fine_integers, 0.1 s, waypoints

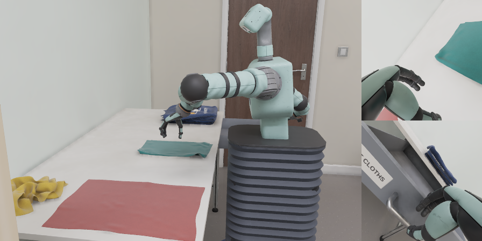R -121 -623 765, 26 -11 -96, 96 -6 26, 28, tips 13 19 104, 18 59 105, 3 60 105. L 415 137 934, 0 0 -100, -98 18 0, 56, tips 13 -5 104, 18 -73 105, 3 -73 105. Base. Camera 167 1491 1359, 15 -96 -25, -99 -15 0
-12073,-62343,76455,21087,19617,1702,2814,1282,1888,10443,1820,5948,10520,303,5977,10544,41501,13737,93354,-20051,24150,19,5584,1278,-492,10438,1790,-7341,10531,327,-7330,10518,0,0,0

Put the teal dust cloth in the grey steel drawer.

-12073,-62343,77455,21071,19620,1715,4829,1281,680,10443,1821,7168,10520,303,7189,10544,41579,13637,93350,-20011,24152,23,5878,1278,-392,10438,1790,-7541,10531,327,-7530,10518,-1,-3,-1
